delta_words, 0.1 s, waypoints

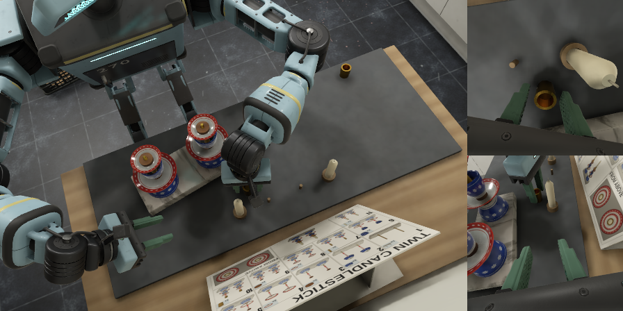R -224 785 205, 65 65 40, 53 0 -85, 39. L -33 874 332, 1 100 1, -100 1 -3, 45. Base. Camera 916, -7 90 44, 100 8 0

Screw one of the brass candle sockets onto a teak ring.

R right 0 cw 1 L right 0 cw 1 close 45 B500500500
